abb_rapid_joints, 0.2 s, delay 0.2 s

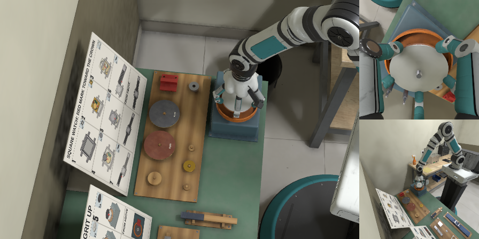R joints 12 33 118 0 28 -8, 505 -97 131, 0 0 -100, 100 -8 0, 92, tips 0 -53 146, 52 -17 146, 31 44 146, -32 44 146, -52 -17 146. Torso joints 830. Base. Camera 349 761 1778, 16 -40 -90, -94 -35 -1
MoveAbsJ [12.4,33.4,118.2,0.1,28.1,-7.9], vmax, fine, tool0;
g_MoveTo 91.6;
Set_thumb [0.0,-53.2,146.4];
Set_index [51.7,-16.8,146.2];
Set_middle [31.0,43.6,146.1];
Set_ring [-32.2,44.3,146.3];
Set_little [-51.9,-17.0,146.2];
Set_torso [830.0];
Set_base [0.0,0.0,0.0];

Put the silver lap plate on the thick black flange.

MoveAbsJ [12.4,34.9,117.9,0.0,26.9,-7.9], vmax, fine, tool0;
g_MoveTo 76.9;
Set_thumb [0.0,-38.3,143.6];
Set_index [30.9,-10.2,142.2];
Set_middle [18.6,26.1,141.8];
Set_ring [-20.1,25.8,142.3];
Set_little [-31.8,-7.2,142.2];
Set_base [-0.1,0.0,0.0];
